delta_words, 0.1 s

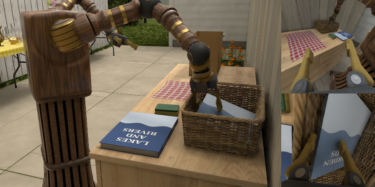R 232 375 926, 23 96 17, 91 -15 -38, 65. L -77 235 1518, 49 18 -85, -76 -39 -52, 95. Camera 1279, -1 32 95, 100 3 0

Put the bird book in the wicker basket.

R left 9 up 46 near 7 tipaway 0 close 10 L right 31 down 14 near 8 tipaway 6 ccw 2 tipright 2 close 8
